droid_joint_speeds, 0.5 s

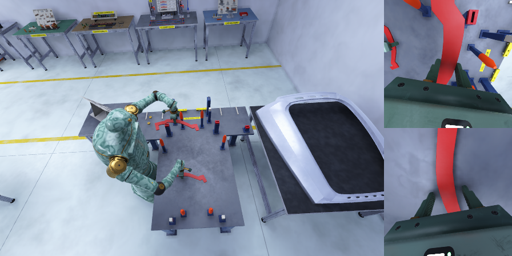R joints 57 21 -93 78 79 -82 89, 427 -103 13, 0 -2 -100, -2 -100 2, 66. L joints 69 59 -54 122 137 -138 -81, 396 283 345, 1 1 -100, 18 98 1, 36. Torso joints 371. Base. Camera 560 -667 1481, -1 60 -80, 100 -4 -4

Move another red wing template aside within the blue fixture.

[0.00, 0.00, 0.00, 0.00, -0.01, 0.00, 0.01, 0.86, 0.00, 0.00, 0.00, 0.00, 0.00, 0.00, 0.00, 0.76, 0.000, 0.000, 0.000, 0.000]
